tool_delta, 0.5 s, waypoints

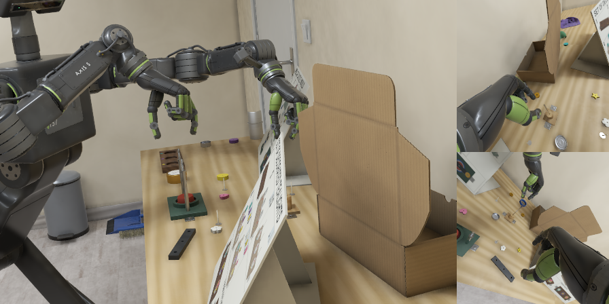R -143 283 1298, 1 98 -18, 100 1 7, 41, tips 15 9 125, 15 85 125, 6 44 74, -10 40 66, -21 39 59. L 99 339 1408, -19 94 -27, -81 1 59, 13, tips 15 -27 124, 15 -66 125, 6 -44 75, -10 -40 66, -21 -40 59. Base. Camera 525, -3 25 97, 99 10 0

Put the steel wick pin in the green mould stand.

R500500500500500500501t500500500i500500500m500500500r500500500l500500500 L505497542500500500499t500500500i499499500m500500500l500500500 B500500500
